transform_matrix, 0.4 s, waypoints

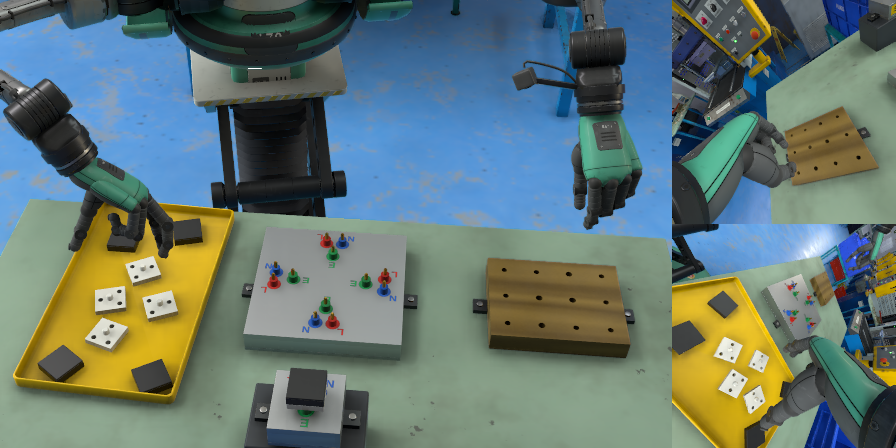R 525 -250 131, 28 -17 -95, 1 99 -17, 96, tips 15 -12 123, 24 105 124, 6 106 125, -10 40 66, -21 39 60. L 587 392 165, -1 1 -100, -100 2 1, 13, tips 15 -27 124, 15 -67 126, 7 -44 74, -10 -40 66, -21 -39 60. Base. Camera 1456 -86 997, -73 11 -68, 15 99 0
right matrix: -0.960 0.009 0.278 0.525 -0.039 0.985 -0.167 -0.250 -0.276 -0.171 -0.946 0.131; gripper: 0.096; thumb: 0.015 -0.012 0.123; index: 0.024 0.105 0.124; middle: 0.006 0.106 0.125; ring: -0.010 0.040 0.066; little: -0.021 0.039 0.060
left matrix: -0.020 -1.000 -0.010 0.587 -1.000 0.020 0.007 0.392 -0.007 0.010 -1.000 0.165; gripper: 0.013; thumb: 0.015 -0.027 0.124; index: 0.015 -0.067 0.126; middle: 0.007 -0.044 0.074; ring: -0.010 -0.040 0.066; little: -0.021 -0.039 0.060
base: 0.000 0.000 0.000

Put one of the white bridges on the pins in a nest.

right matrix: -0.964 -0.266 -0.009 0.461 -0.266 0.964 -0.002 -0.227 0.010 0.000 -1.000 0.123; index: 0.024 0.106 0.124; middle: 0.005 0.106 0.125; ring: -0.010 0.041 0.067
left gripper: 0.014; middle: 0.006 -0.044 0.073; ring: -0.010 -0.040 0.067
